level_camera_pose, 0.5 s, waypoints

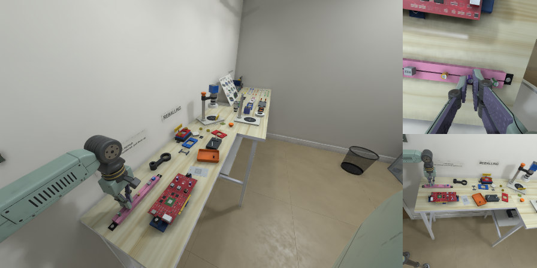R -277 486 316, 0 100 0, -29 0 -96, 9. Base. Camera 521, 0 52 86, 100 0 0
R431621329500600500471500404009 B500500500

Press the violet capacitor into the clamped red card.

R432617329500600500471500404000
